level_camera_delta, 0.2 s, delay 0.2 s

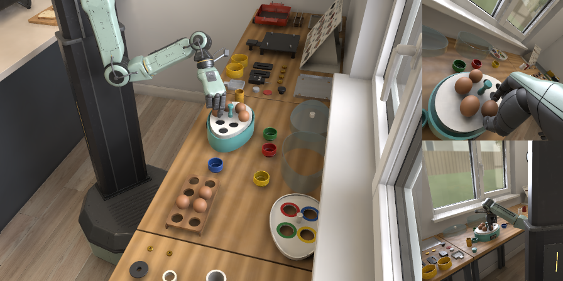R 9 859 1248, 0 100 0, 32 1 -95, 21, tips 19 29 148, 20 84 150, 8 54 76, -13 51 68. Base. Camera 957, -1 63 78, 100 1 0

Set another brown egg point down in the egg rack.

R500502500500500500502t500499500i500501500m500500500r500499500 B500500500
